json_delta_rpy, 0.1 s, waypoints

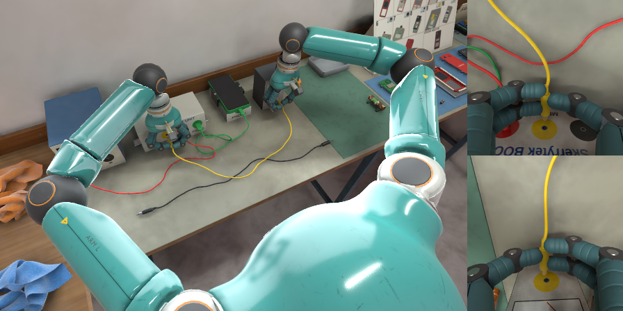R 513 -276 900, -1 2 -100, 10 100 1, 2, tips 0 -11 129, 12 7 130, -12 9 130. L 547 85 899, -3 -1 -100, 13 99 -2, 2, tips 0 11 128, 12 -7 129, -12 -9 130. Base. Camera 48 191 1531, 49 -31 -82, -53 -85 0

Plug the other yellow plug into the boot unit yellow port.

{"right": {"position": {"x": 4.7, "y": 0.6, "z": 0.0}, "rotation": {"roll": 0.0, "pitch": 0.0, "yaw": 0.2}, "grip": 0.00, "thumb": {"thumb_x": 0.0, "thumb_y": 17.8, "thumb_z": -12.5}, "index": {"index_x": 0.0, "index_y": -14.2, "index_z": -8.8}, "middle": {"middle_x": 0.0, "middle_y": -15.7, "middle_z": -9.3}}, "left": {"position": {"x": 6.1, "y": -0.3, "z": -0.1}, "rotation": {"roll": 0.0, "pitch": 0.0, "yaw": -0.2}, "grip": 0.00, "thumb": {"thumb_x": 0.0, "thumb_y": -16.1, "thumb_z": -12.0}, "index": {"index_x": 0.0, "index_y": 14.4, "index_z": -8.8}, "middle": {"middle_x": 0.0, "middle_y": 14.8, "middle_z": -9.1}}, "base": {"forward": -0.1, "left": 0.0, "turn_left": 0.0}}
